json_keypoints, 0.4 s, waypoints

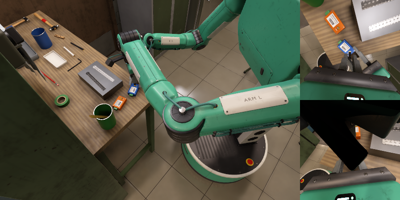R 578 -120 19, 34 71 -62, 90 -44 -1, 39. L 581 -113 69, 1 1 -100, 17 -99 -1, 16. Base. Camera 576 446 722, -6 -55 -83, -99 15 -2
{"right": {"points": [536.4, -204.9, 93.2, 551.2, -106.7, 19.6, 604.1, -132.7, 19.1]}, "left": {"points": [579.4, -114.7, 188.8, 584.2, -131.2, 68.6, 578.1, -95.5, 69.0]}, "base": [0.0, 0.0, 0.000]}

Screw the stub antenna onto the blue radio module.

{"right": {"points": [536.2, -203.4, 93.5, 554.7, -108.2, 18.5, 599.5, -130.3, 18.2]}, "left": {"points": [580.4, -114.2, 188.9, 591.5, -121.8, 68.9, 571.3, -103.6, 69.0]}, "base": [-0.1, -0.6, 0.001]}
